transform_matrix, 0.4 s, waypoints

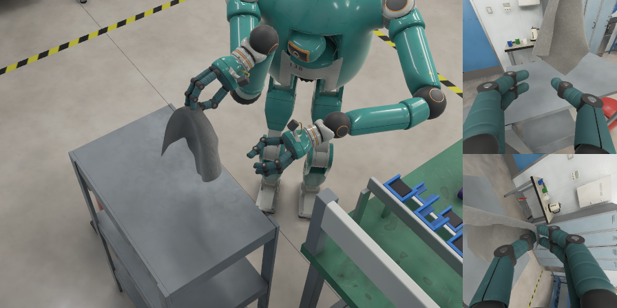R 620 -275 1217, 70 -62 -36, 4 -47 88, 0, tips 0 -10 148, 12 3 145, -12 5 146. L 625 -113 1039, 51 -84 -21, -86 -49 -14, 35, tips 0 27 145, 12 -25 147, -12 -25 146. Camera 1505 -39 2152, -62 -10 -78, -17 99 1
right matrix: 0.715 0.043 0.698 0.620 0.630 -0.473 -0.616 -0.275 0.304 0.880 -0.365 1.217; gripper: 0.000; thumb: 0.000 -0.010 0.148; index: 0.012 0.003 0.145; middle: -0.012 0.005 0.146
left matrix: -0.017 -0.862 0.506 0.625 -0.252 -0.486 -0.836 -0.113 0.967 -0.142 -0.209 1.039; gripper: 0.035; thumb: 0.000 0.027 0.145; index: 0.012 -0.025 0.147; middle: -0.012 -0.025 0.146

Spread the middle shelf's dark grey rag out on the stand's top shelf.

right matrix: 0.824 -0.050 0.565 0.638 0.479 -0.473 -0.740 -0.265 0.304 0.880 -0.365 1.218; thumb: 0.000 0.011 0.138; index: 0.012 -0.005 0.142; middle: -0.012 -0.005 0.142
left matrix: 0.027 -0.820 0.571 0.642 -0.251 -0.559 -0.790 -0.128 0.967 -0.122 -0.221 1.043; gripper: 0.038; thumb: 0.000 0.028 0.145; index: 0.012 -0.027 0.147; middle: -0.012 -0.027 0.146
